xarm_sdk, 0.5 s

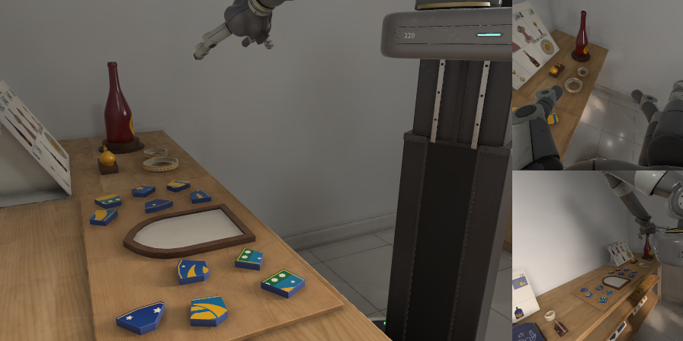R 151 -515 359, -20 -84 -51, -98 13 16, 125, tips 0 -75 176, 30 125 157, 0 73 178, -30 125 157. Camera 904 282 387, -70 -64 -31, -68 74 -1
arm.set_servo_cartesian([150.7, -514.7, 359.3, 162.0, -57.7, -82.2])
arm.set_gripper_position(695)
arm.move_thumb(0.0, -74.7, 176.2)
arm.move_index(30.3, 124.8, 156.9)
arm.move_middle(0.0, 73.2, 178.1)
arm.move_ring(-30.3, 124.8, 156.9)

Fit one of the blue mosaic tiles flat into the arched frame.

arm.set_servo_cartesian([234.3, -487.3, 263.3, 154.5, -49.5, -56.0])
arm.set_gripper_position(632)
arm.move_thumb(0.0, -71.6, 176.1)
arm.move_index(30.3, 123.8, 156.9)
arm.move_middle(0.0, 66.5, 178.4)
arm.move_ring(-30.3, 123.8, 156.9)
